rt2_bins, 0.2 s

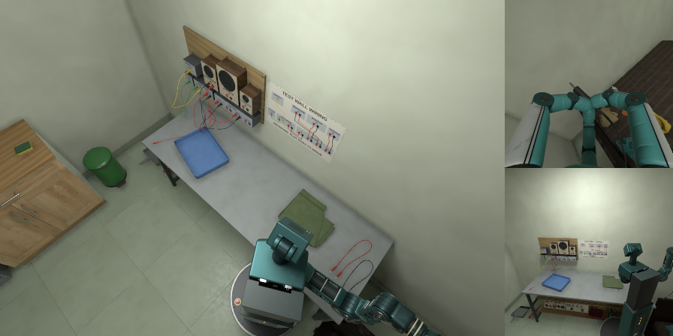R -239 -505 698, -78 -55 -29, -12 59 -80, 0, tips 0 -5 133, 9 5 137, -9 5 137. Base. Camera -215 44 1620, 50 12 -86, 23 -97 0

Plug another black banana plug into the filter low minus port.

0 128 128 128 128 128 128 235 128 128 128 128 128 128 128 128 128 128 128 128
